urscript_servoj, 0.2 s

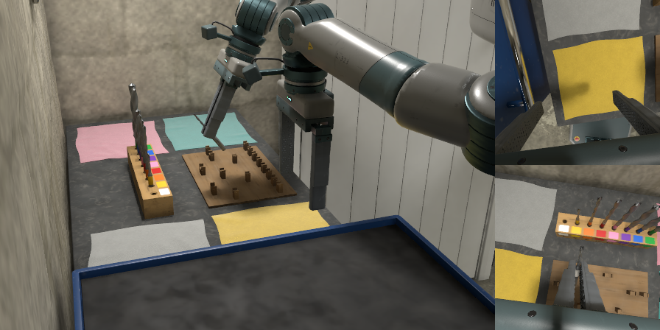R joints 72 20 -87 95 51 -77 63, 690 -9 949, 39 10 -91, 25 -97 0, 9. L joints 54 47 -60 115 69 -101 74, 531 263 954, 0 0 -100, 25 -97 0, 128. Torso joints 816. Camera 656 1120 1378, -4 -91 -41, -100 4 -1
servoj([1.2597, 0.3441, -1.5162, 1.6551, 0.8987, -1.3404, 1.1068]) # right
rq_move(238) # right
servoj([0.9388, 0.8227, -1.0462, 2.0138, 1.2017, -1.7664, 1.2924]) # left
rq_move(0) # left
set_torso([0.816])

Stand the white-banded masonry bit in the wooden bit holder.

servoj([1.2192, 0.3207, -1.5407, 1.6996, 0.6423, -1.2835, 1.2294]) # right
rq_move(255) # right
